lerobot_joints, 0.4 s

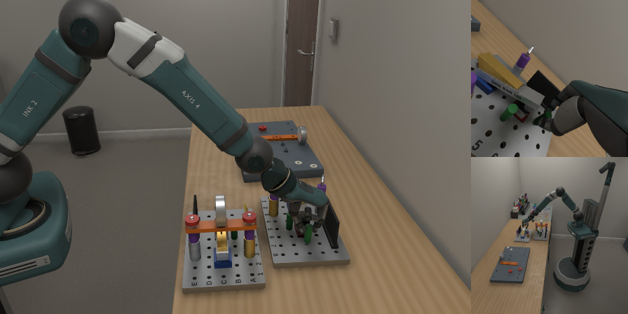R joints 21 35 104 1 0, 636 -207 66, 6 -2 -100, 93 -36 6, 2, tips 15 34 124, 16 60 125, 7 44 63. Torso joints 620. Base. Camera 214 -742 596, 37 81 -46, 90 -43 -2
{"j1.pos": 21.2, "j2.pos": 34.9, "j3.pos": 104.1, "j4.pos": 0.5, "j5.pos": 0.3, "grip.pos": 3, "thumb_x.pos": 15.5, "thumb_y.pos": 34.4, "thumb_z.pos": 124.0, "index_x.pos": 15.6, "index_y.pos": 59.7, "index_z.pos": 125.5, "middle_x.pos": 6.8, "middle_y.pos": 44.1, "middle_z.pos": 63.3, "t1.pos": 619.5, "forward.pos": 0.0, "left.pos": 0.0, "turn_left.pos": 0.0}

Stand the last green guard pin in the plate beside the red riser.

{"j1.pos": 21.1, "j2.pos": 35.5, "j3.pos": 104.2, "j4.pos": -0.2, "j5.pos": 0.4, "grip.pos": 0, "thumb_x.pos": 16.4, "thumb_y.pos": 49.9, "thumb_z.pos": 119.1, "index_x.pos": 17.7, "index_y.pos": 45.3, "index_z.pos": 120.3, "middle_x.pos": 6.8, "middle_y.pos": 44.1, "middle_z.pos": 63.1, "t1.pos": 619.5, "forward.pos": 0.0, "left.pos": 0.0, "turn_left.pos": 0.0}
